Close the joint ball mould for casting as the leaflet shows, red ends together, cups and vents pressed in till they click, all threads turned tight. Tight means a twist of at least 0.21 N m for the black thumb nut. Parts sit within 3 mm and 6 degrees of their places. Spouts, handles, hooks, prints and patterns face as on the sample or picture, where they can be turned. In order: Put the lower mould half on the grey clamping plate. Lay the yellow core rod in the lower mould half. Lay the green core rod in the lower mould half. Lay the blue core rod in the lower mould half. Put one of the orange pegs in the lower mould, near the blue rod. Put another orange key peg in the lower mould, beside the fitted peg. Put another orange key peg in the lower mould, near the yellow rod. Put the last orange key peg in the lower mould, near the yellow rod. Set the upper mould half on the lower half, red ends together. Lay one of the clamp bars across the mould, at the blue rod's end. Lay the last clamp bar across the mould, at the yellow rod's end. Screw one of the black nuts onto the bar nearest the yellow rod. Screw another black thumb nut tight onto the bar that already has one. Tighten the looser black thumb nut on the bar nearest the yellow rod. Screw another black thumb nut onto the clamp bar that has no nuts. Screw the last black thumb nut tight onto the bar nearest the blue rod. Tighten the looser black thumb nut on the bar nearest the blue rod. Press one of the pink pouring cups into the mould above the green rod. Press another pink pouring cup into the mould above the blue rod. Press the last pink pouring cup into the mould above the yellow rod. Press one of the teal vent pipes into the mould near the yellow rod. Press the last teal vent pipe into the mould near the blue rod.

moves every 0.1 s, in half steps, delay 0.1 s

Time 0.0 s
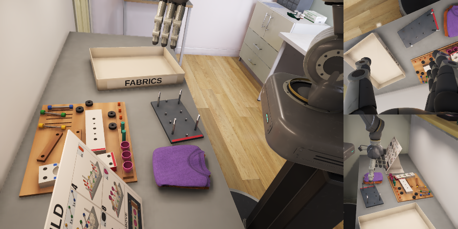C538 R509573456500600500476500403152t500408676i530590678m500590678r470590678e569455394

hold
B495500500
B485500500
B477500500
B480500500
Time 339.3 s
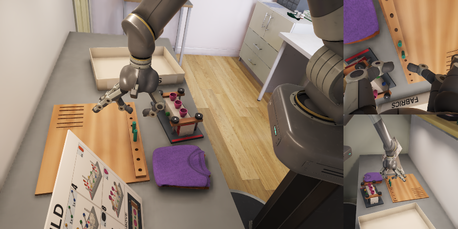C538 R486622397500600500401500513031t500472658i530624657m500526660r470623658e544478367

R497512499
hold
hold
hold
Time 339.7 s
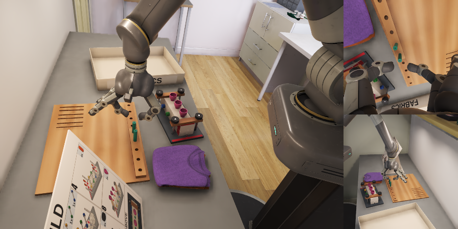C538 R485624396500600500401500514031t500472658i530624657m500526660r470623658e542480367

R503510501500502500500t500505500m500495500
R503520501
R500526500500502500500m500495500
R500524500t500503500m500495500
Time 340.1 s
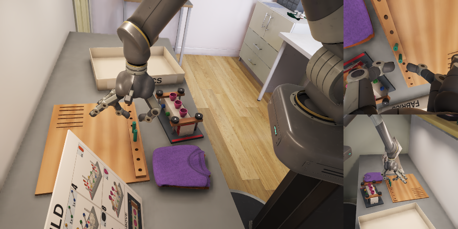C538 R485627396500600500401500515025t500475658i530624657m500523660r470623658e541481367

R500518500t500503500
R500512500
Rt500500499m500498499r500501499
Rt500504497i500495504m500492496r500499501
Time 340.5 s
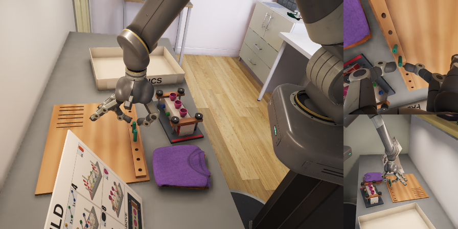C538 R485631396500600500401500516017t500478658i530624657m500518660r470623658e538483368

Rt500500499i500500501m500498499r500501499
Rt500504498i500496504m500494497r500499501
Rt500502501i500503498m500499502r500502498
Rt500504501m500498502
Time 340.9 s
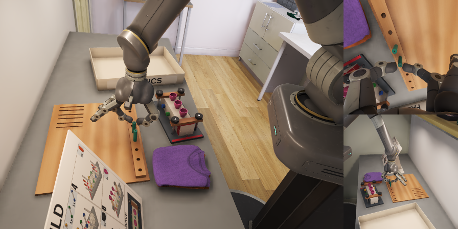C538 R485631396500600500401500516011t500480657i530623658m500514658r470622659e538483368

Rt500504501m500498502
Rt500504501m500496501
Rt500504500m500496500r500503497
Rt500500499m500499500
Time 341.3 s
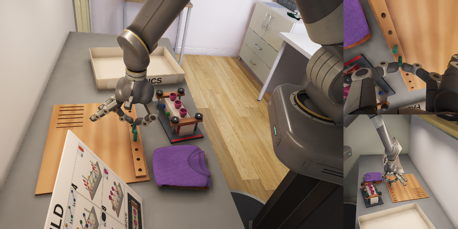C538 R485631396500600500401500516005t500483658i530625657m500512660r470622660e538483368

R500502500t500502498i500498502m500496497r500501499
Ri500496504r500499501
R500500500t500504498i500495505m500495497r500498502
R500486500i500495504r500498502
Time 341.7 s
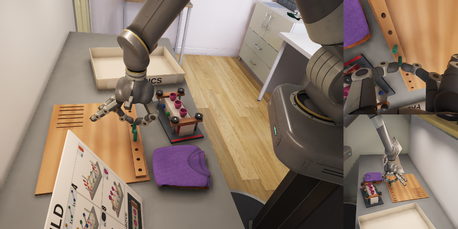C538 R485631396500600500401500516005t500483658i530623658m500511660r470620661e538483368

R503470501t500505498i500495504m500494497r500497502
R514448508i500496503m500493497r500496503
R527434515i500498502m500492496r500496503
R549436528t500506497i500499501m500491496r500499501
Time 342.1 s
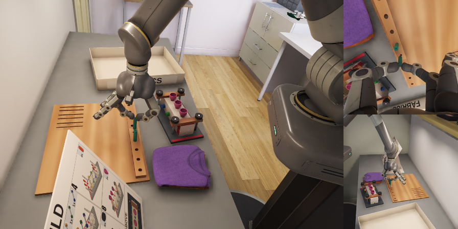C538 R486624397500600500401500516004t500484658i530614666m500511660r470614666e542479367

R565450537i500499501m500491495r500499500
R575464544t500507496i500497502m500490494r500499500
R580476547m500489494r500498501
R583486550i500497502r500493504
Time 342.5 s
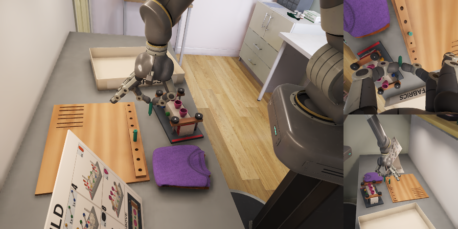C538 R499613405499600500401499516004t500484658i530612667m500511660r470611668e556469371

R582492548i500496502r500492505
R575500544i500496503r500492505
R565508537i500496503r500493504
R547520527i500495503
